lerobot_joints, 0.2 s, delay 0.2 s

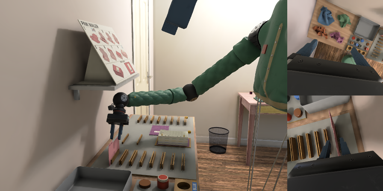R joints 43 28 -51 83 -105 70 -49, 850 -62 117, 5 57 -82, 99 -10 -1, 30. L joints 33 111 -29 105 105 -69 7, 587 762 604, 36 2 -93, 4 -100 0, 110. Torso joints 870. Base. Camera 598 1050 573, 9 -97 -21, -100 -9 -1
{"right_j1.pos": 42.9, "right_j2.pos": 28.2, "right_j3.pos": -50.6, "right_j4.pos": 82.7, "right_j5.pos": -105.3, "right_j6.pos": 70.4, "right_j7.pos": -49.5, "right_grip.pos": 27, "left_j1.pos": 33.3, "left_j2.pos": 111.0, "left_j3.pos": -29.2, "left_j4.pos": 105.1, "left_j5.pos": 105.4, "left_j6.pos": -69.5, "left_j7.pos": 7.2, "left_grip.pos": 100, "t1.pos": 869.5, "forward.pos": 0.0, "left.pos": 0.0, "turn_left.pos": 0.0}

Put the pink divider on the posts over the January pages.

{"right_j1.pos": 42.1, "right_j2.pos": 27.5, "right_j3.pos": -51.3, "right_j4.pos": 80.6, "right_j5.pos": -105.7, "right_j6.pos": 68.7, "right_j7.pos": -51.4, "right_grip.pos": 27, "left_j1.pos": 33.3, "left_j2.pos": 111.0, "left_j3.pos": -29.3, "left_j4.pos": 105.0, "left_j5.pos": 105.4, "left_j6.pos": -69.5, "left_j7.pos": 7.2, "left_grip.pos": 100, "t1.pos": 869.6, "forward.pos": 0.0, "left.pos": 0.0, "turn_left.pos": 0.0}
